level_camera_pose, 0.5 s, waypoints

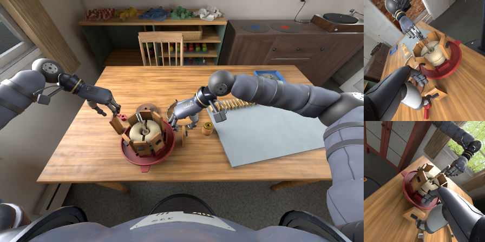R 9 431 290, 0 100 0, -100 0 -4, 45, tips 15 17 124, 24 77 126, 7 76 126, -10 40 66, -21 39 59. L -310 430 358, 0 100 0, -100 0 -3, 30, tips 15 -25 124, 24 -69 125, 6 -70 125, -10 -40 66, -21 -39 60. Base. Camera 569, 0 80 60, 100 0 0
R502608322500600500400500496045t500500500i500500500m500500500r500500500l500500500 L422608340500600500400500497030t500500500i500500500m500500500r500500500l500500500 B500500500

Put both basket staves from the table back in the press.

R502615323500600500400500496032t500508500i500493500m500491500r500500499l500501500 L422615340500600500400500497029i500501500
